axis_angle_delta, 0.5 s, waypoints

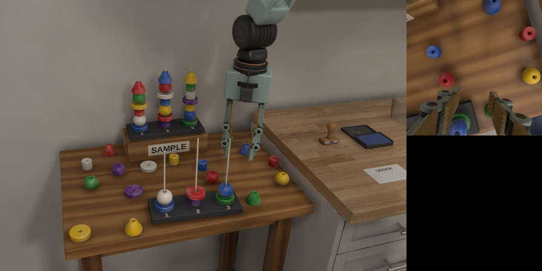R 730 282 129, -3 4 -100, -46 -89 -2, 53. Base. Camera -197 729 720, 83 -30 -47, -31 -95 5

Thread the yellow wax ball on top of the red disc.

position: -2.1 -14.3 -6.1; rotation: 0.00 0.12 -0.99 16.5
base: 0.0 0.0 0.0
